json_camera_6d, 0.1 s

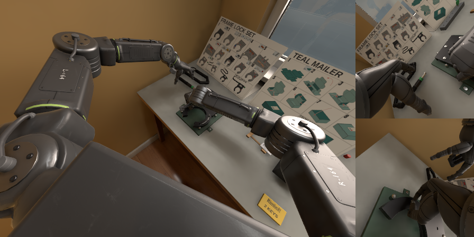R 60 -66 694, 8 51 86, -31 -80 51, 1, tips 14 29 91, 15 48 92, 6 37 58, -9 35 51, -18 34 47. L 33 -207 696, 0 54 84, -90 37 -24, 81, tips 13 11 103, 20 -89 104, 6 -90 105, -9 -33 55, -18 -33 50. Base. Camera 1368, 0 -54 -84
{"right": {"position": [0.060, -0.066, 0.694], "rotation": [-0.947, 0.306, -0.095, -0.311, -0.803, 0.508], "gripper": 0.001, "thumb": [0.014, 0.029, 0.091], "index": [0.015, 0.048, 0.092], "middle": [0.006, 0.037, 0.058], "ring": [-0.009, 0.035, 0.051], "little": [-0.018, 0.034, 0.047]}, "left": {"position": [0.033, -0.207, 0.696], "rotation": [0.438, 0.759, -0.482, -0.899, 0.369, -0.235], "gripper": 0.081, "thumb": [0.013, 0.011, 0.103], "index": [0.020, -0.089, 0.104], "middle": [0.006, -0.090, 0.105], "ring": [-0.009, -0.033, 0.055], "little": [-0.018, -0.033, 0.050]}, "base": [0.000, 0.000, 0.000]}

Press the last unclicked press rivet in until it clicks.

{"right": {"position": [0.060, -0.065, 0.693], "rotation": [-0.947, 0.306, -0.096, -0.311, -0.803, 0.508], "gripper": 0.000, "thumb": [0.014, 0.030, 0.090], "index": [0.016, 0.046, 0.091], "middle": [0.006, 0.036, 0.059], "ring": [-0.009, 0.034, 0.052], "little": [-0.018, 0.034, 0.046]}, "left": {"position": [0.033, -0.207, 0.696], "rotation": [0.438, 0.759, -0.482, -0.899, 0.369, -0.235], "gripper": 0.081, "thumb": [0.012, 0.011, 0.103], "index": [0.020, -0.089, 0.104], "middle": [0.006, -0.090, 0.105], "ring": [-0.009, -0.033, 0.055], "little": [-0.018, -0.033, 0.050]}, "base": [0.000, 0.000, 0.000]}
